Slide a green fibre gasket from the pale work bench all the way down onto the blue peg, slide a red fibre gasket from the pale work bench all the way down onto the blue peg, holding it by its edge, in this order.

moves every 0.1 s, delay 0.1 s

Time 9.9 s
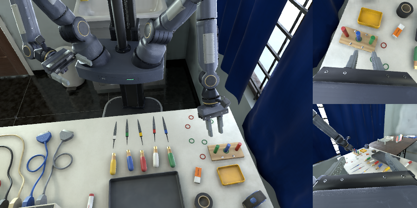C550 R431632397586507449449502414110e371562468 L559687368520582447406500466036e543573442

L458501532
L459504530
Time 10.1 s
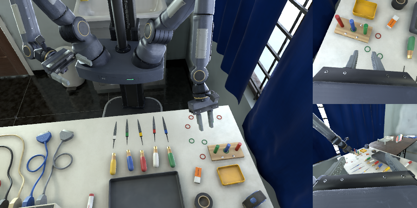C550 R432632397586507449449502414110e370562468 L552687373519583447406500466036e543572444

L468513525501500500500
L477520518
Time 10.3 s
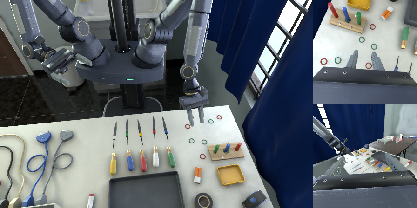C550 R431632397586507449449502414110e370562468 L544688379519583447406500466036e544571446

L487523510
L493519506
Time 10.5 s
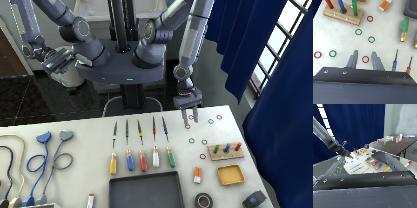C550 R431632397586507449449502414110e370562468 L540693382519583448406500466036e545573444

L497511503
hold
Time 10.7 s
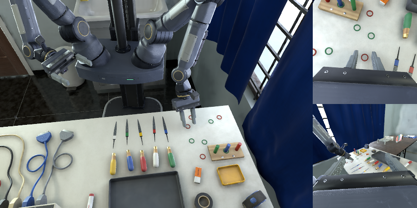C550 R431632397586507449449502414110e370562468 L539697383519583448406500466036e548577440

hold
hold
hold
